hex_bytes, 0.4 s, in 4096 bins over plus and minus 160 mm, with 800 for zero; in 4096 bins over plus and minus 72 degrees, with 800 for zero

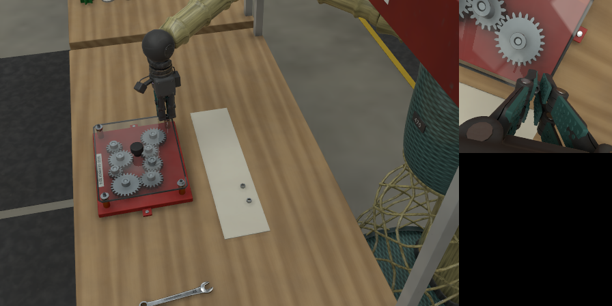R -185 1015 1186, 1 100 -1, -35 1 94, 8. Base. Camera 1090, 0 71 71, 100 0 0

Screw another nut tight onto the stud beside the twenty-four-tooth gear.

8008008088007FBCBAFFF800800800
